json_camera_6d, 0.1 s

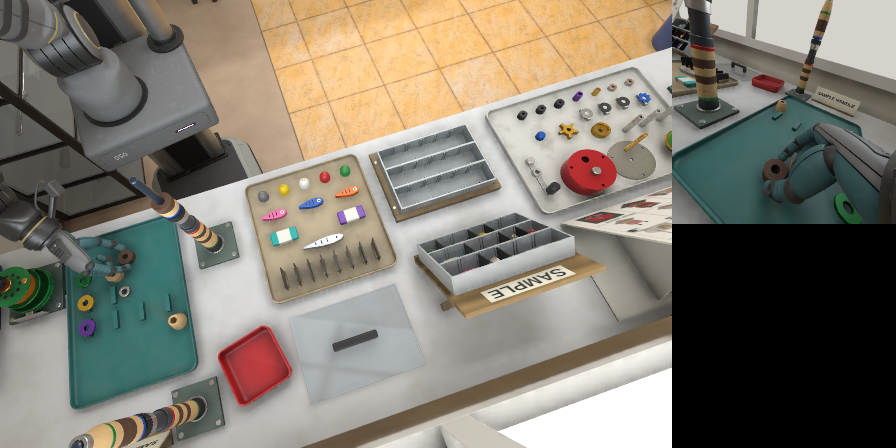R -423 66 687, 50 10 86, 43 83 -35, 18, tips 13 18 105, 13 61 106, 5 37 62. Base. Camera 1419, -6 -35 -93
{"arm": {"position": [-0.423, 0.066, 0.687], "rotation": [0.750, -0.547, -0.372, 0.434, 0.831, -0.347], "gripper": 0.018, "thumb": [0.013, 0.018, 0.105], "index": [0.013, 0.061, 0.106], "middle": [0.005, 0.037, 0.062]}, "base": [0.000, 0.000, 0.000]}

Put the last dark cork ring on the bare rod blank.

{"arm": {"position": [-0.422, 0.067, 0.688], "rotation": [0.750, -0.547, -0.372, 0.434, 0.831, -0.348], "gripper": 0.000, "thumb": [0.013, 0.023, 0.105], "index": [0.013, 0.054, 0.106], "middle": [0.005, 0.037, 0.062]}, "base": [0.000, 0.000, 0.000]}
